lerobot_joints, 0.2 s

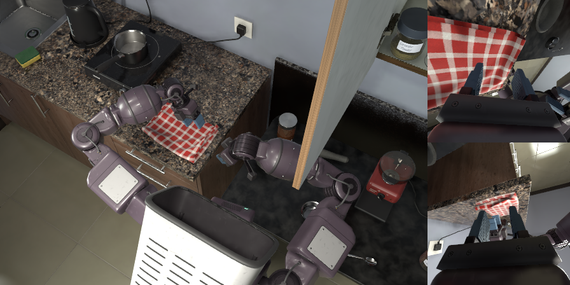R joints 140 36 -54 113 89 -83 30, 569 160 1041, 9 52 -85, -99 17 -1, 40. L joints 103 113 -45 111 -49 80 30, 656 359 981, 0 -46 -89, 0 -89 46, 56. Torso joints 24. Camera -91 -282 2383, 43 32 -85, 54 -84 -5
{"right_j1.pos": 140.2, "right_j2.pos": 35.7, "right_j3.pos": -54.1, "right_j4.pos": 113.1, "right_j5.pos": 89.0, "right_j6.pos": -83.5, "right_j7.pos": 29.6, "right_grip.pos": 42, "left_j1.pos": 103.2, "left_j2.pos": 113.5, "left_j3.pos": -45.1, "left_j4.pos": 111.5, "left_j5.pos": -48.6, "left_j6.pos": 80.2, "left_j7.pos": 30.2, "left_grip.pos": 60, "t1.pos": 23.8}

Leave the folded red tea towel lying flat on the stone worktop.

{"right_j1.pos": 140.2, "right_j2.pos": 35.7, "right_j3.pos": -54.1, "right_j4.pos": 113.1, "right_j5.pos": 89.0, "right_j6.pos": -83.5, "right_j7.pos": 29.6, "right_grip.pos": 42, "left_j1.pos": 102.1, "left_j2.pos": 113.9, "left_j3.pos": -44.0, "left_j4.pos": 108.5, "left_j5.pos": -55.3, "left_j6.pos": 86.0, "left_j7.pos": 28.4, "left_grip.pos": 47, "t1.pos": 23.8}
